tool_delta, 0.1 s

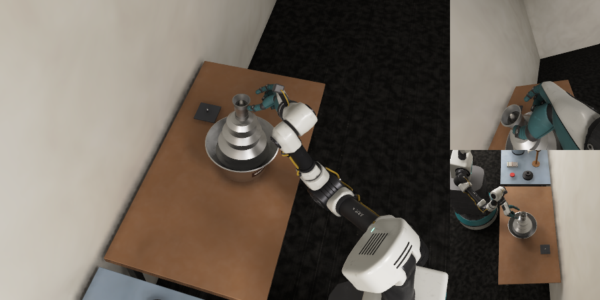R 50 1039 990, -78 54 33, 40 0 92, 38, tips 15 10 125, 15 83 126, 6 44 74, -10 40 66, -22 39 59. Base. Camera 1397, -3 79 61, 100 4 0

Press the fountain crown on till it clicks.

R504500483500500500501t500500500i500500500m500500500r500500500l500500501 B500500500
